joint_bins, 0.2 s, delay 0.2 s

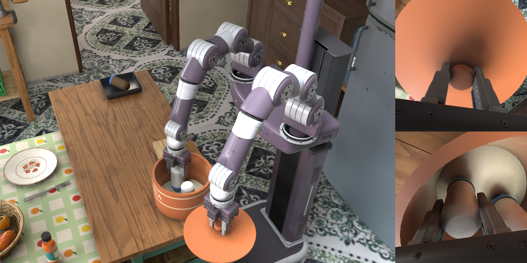R joints -27 47 29 80 1 24 -7, 439 2 94, 0 0 -100, -55 84 0, 49. L joints 24 32 22 90 0 37 0, 445 360 216, -1 0 -100, -41 91 0, 35. Torso joints 814. Base. Camera 846 1042 1290, -32 -68 -66, -91 42 1

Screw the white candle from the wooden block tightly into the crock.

129 128 128 127 130 130 216 107 128 128 128 128 128 128 128 0 128 128 128 128
